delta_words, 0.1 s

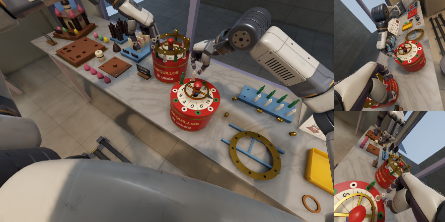R 121 346 428, -4 100 6, -55 -7 83, 8, tips 15 30 124, 16 62 125, 6 45 63, -10 43 56, -22 42 51. L -81 275 466, 0 100 0, -100 0 0, 33, tips 15 -22 125, 24 -71 126, 6 -71 125, -10 -40 66, -21 -39 60. Camera 550, 0 84 54, 100 0 0

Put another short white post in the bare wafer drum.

R right 60 down 7 near 3 cw 11 open 1t500500500i499501500m500500505r500499504l500498504 L right 0 close 1t500500500i500500500m500500500r500500500l500500500
